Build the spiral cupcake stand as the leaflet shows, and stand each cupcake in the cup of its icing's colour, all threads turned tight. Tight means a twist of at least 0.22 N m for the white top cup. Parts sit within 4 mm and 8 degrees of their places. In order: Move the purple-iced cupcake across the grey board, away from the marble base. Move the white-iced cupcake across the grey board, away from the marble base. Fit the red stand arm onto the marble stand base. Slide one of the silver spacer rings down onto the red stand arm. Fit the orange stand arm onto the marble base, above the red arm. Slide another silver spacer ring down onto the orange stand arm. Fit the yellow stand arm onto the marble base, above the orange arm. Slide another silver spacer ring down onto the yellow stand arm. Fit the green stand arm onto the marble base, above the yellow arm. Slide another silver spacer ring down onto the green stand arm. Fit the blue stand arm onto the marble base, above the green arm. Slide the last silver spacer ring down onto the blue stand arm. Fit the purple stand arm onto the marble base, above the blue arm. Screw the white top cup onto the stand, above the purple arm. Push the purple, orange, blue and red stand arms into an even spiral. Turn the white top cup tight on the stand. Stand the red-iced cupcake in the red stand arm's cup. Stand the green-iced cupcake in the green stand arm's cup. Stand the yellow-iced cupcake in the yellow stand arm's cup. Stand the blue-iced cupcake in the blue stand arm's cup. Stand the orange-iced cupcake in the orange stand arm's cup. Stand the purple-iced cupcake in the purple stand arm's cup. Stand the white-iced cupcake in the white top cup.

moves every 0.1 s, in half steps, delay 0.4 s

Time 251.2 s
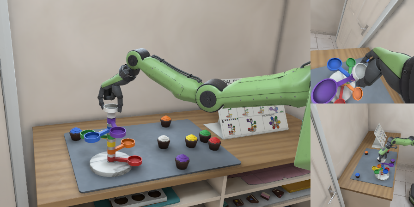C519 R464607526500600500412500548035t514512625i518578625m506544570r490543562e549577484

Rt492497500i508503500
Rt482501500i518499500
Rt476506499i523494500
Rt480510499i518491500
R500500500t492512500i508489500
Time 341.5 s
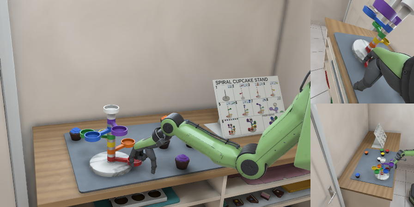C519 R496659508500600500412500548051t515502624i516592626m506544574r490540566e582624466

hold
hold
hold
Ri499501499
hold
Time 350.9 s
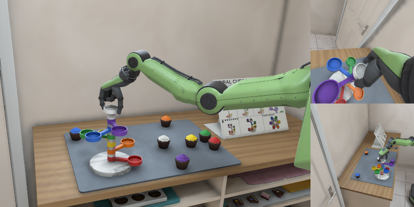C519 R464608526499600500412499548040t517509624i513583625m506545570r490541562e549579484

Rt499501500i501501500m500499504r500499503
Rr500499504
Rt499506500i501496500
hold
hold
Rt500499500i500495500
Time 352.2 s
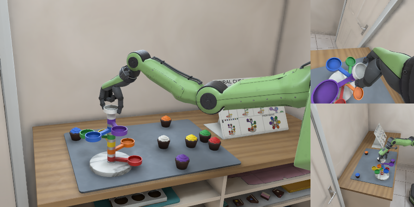C519 R464608526499600500413499548034t515513624i515579625m506544573r490540564e549579484

R499506501493510501500m500500497r500501497
R500506503491514503500
R500506503490516504500m500500497r500501497
R501506504489518506500
R501506504489518506500t507536491m500500497r500501498
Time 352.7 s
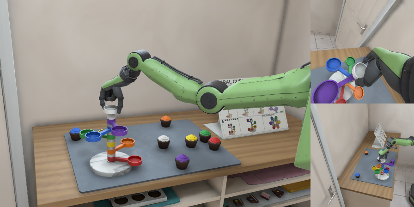C519 R464608526498600498415500552033t514514624i516579625m506544568r490541560e549578484

R501506504489518506500t509536491m500501498
R503506506490518504500
R503506506490516504500t512536491m500501499r500501499
R501506504490516504500
R501506504491514503500
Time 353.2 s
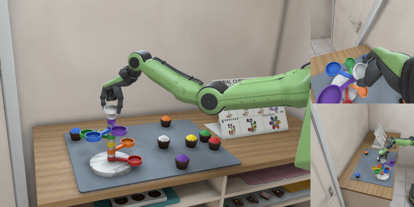C519 R464608526493599490422501563033t510514624i517578625m506544564r490542556e550580484

R501506504491512503500t513536490
R501506504493510501500
R503506503496508501500
R501506501497504500500
Rt513537490
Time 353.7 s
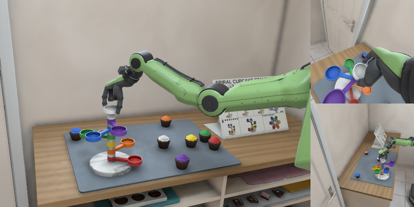C519 R464608526486598483432503573033t511514624i518578625m506545563r490543555e551581485

hold
hold
hold
hold
Rt510527495i500475495
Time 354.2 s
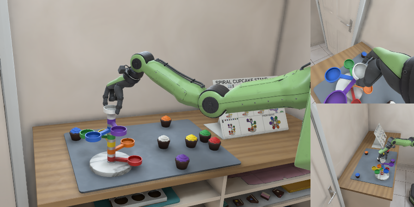C519 R464608526484597483433503574034t512513624i518578625m506545563r490543555e551582485

Rt503508499i499493499
Rt500499500i500501500
Rt500498500i500502500
Rt501497500i501503500
Rt501496500i500504500m500500501r500500501
Rt502490500i500511500m500499505r500498505
Rt501494500i498507500m500498507r500497506
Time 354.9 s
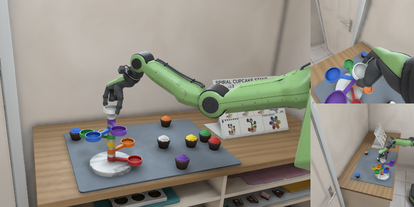C519 R464608526485597482433503574037t512511624i517580625m506545563r490543555e551582485

Rt501497500i498503500m500498508r500497507
Rt501501500m500500506r500499506
Rt501502500m500501504
Rm500501503
Rr500500501
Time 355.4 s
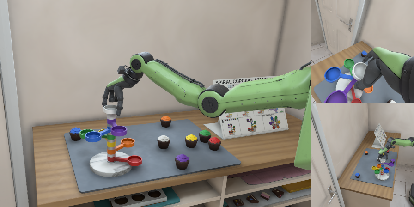C519 R464608526485597482434504575049t514503624i517590626m506543568r490541560e551582485

hold
hold
R499498499507488496500
R497496497514474492500
R496496496518470490500
R497496494518470490500
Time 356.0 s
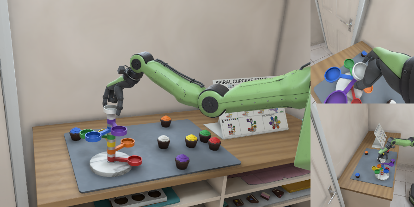C519 R464608526485597482434504575047t515505624i515589626m506544574r490540566e551582485

R499498496518468490500
R497498497518472490500
R499498499510482493500
hold
hold
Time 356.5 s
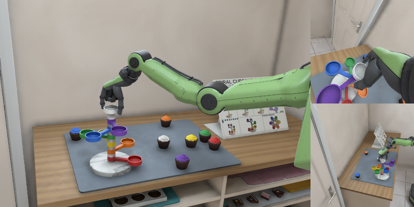C519 R464608526497600496417500555047t515505624i515589626m506544574r490540566e549579484

hold
Rt500505500i500496500
hold
Rt500505500i500496500
Rt500504500i500496500
Rt500504500i500496500
Rt500504500i500496500
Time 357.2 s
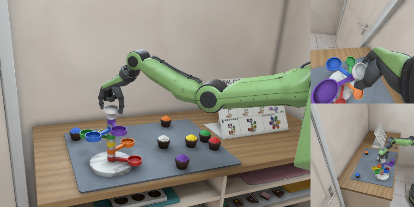C519 R464608526500600500412500548042t515508624i516586626m506544574r490540566e549578484

Rt500499500i500495500
Rt500504500
Rt501518498i501483498m500500497r500501498
Rt502532494i503471494r500500497
R500502500t502535492i503467491m500500497
R500504500499502501500t503537491i504465490m500500497r500500497
R500506500497506503500m500500497r500500497
R500506503493512504500m500500497
R500506503490516504500m500500497r500501497
